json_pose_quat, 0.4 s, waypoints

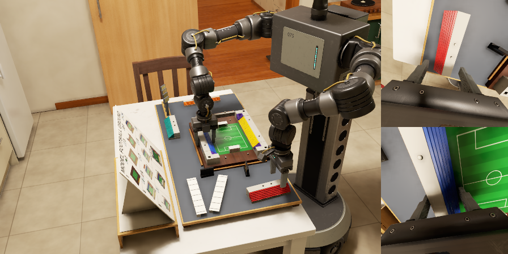R 526 -162 68, 0 0 -100, -91 41 0, 66. L 481 245 109, 0 0 -100, -31 -95 0, 72. Base. Camera 1322 992 1090, -44 -70 -56, -82 56 -6
{"right": {"position": [0.526, -0.162, 0.068], "rotation": [0.001, -0.545, 0.838, -0.001], "gripper": 0.066}, "left": {"position": [0.481, 0.245, 0.109], "rotation": [0.001, 0.988, -0.157, 0.002], "gripper": 0.072}, "base": [0.000, 0.000, 0.000]}

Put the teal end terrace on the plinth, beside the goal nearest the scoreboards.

{"right": {"position": [0.526, -0.161, 0.080]}}
